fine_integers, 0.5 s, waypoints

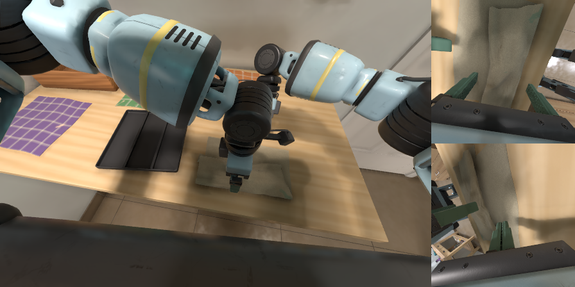R 508 -94 52, -54 4 -84, 83 -8 -55, 1. L 393 -34 57, 4 -3 -100, -99 10 -4, 105. Base. Head 5 55. Camera 208 6 429, 57 5 -82, 9 -100 0
50836,-9446,5162,-19683,-18007,5386,72,39279,-3434,5685,-21058,23179,-736,10474,0,0,0,873,9605

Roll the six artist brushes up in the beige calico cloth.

50711,-9234,4948,-19762,-18112,5192,436,39271,-3831,5344,-21220,23363,-28,10474,0,-1,0,868,9600
